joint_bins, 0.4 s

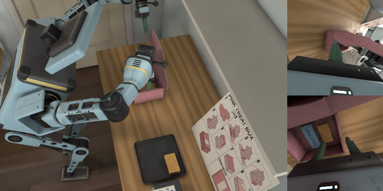R joints 144 19 -97 83 -73 93 -121, 558 -75 124, 0 -2 -100, 7 -100 2, 65. L joints 130 50 -73 80 -58 84 -140, 599 235 193, 8 -66 -74, 7 -74 67, 0. Torso joints 278. Base. Camera 447 -999 1271, 6 59 -80, 99 -13 -3

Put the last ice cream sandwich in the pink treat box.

135 177 122 148 125 135 136 150 128 128 128 128 128 128 128 0 128 128 128 128
